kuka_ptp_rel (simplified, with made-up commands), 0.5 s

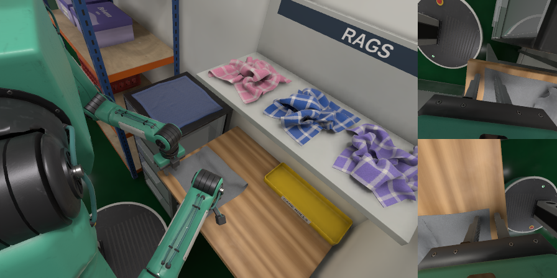R joints -2 23 -30 114 18 -99 -66, 379 -186 813, 1 0 -100, -98 -20 -1, 30. L joints 11 16 -57 109 18 -101 -19, 343 27 813, 0 0 -100, 98 19 0, 31. Torso joints 791. Base. Camera 188 -430 1575, 38 54 -76, 87 -48 9

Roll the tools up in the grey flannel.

R: PTP_REL {A1 1.06, A2 -0.44, A3 -0.01, A4 -0.94, A5 0.51, A6 -0.55, A7 -0.22}
R: GRIP(19.2)
L: PTP_REL {A1 0.59, A2 -0.15, A3 0.48, A4 -0.86, A5 0.74, A6 -0.04, A7 -0.53}
L: GRIP(18.8)
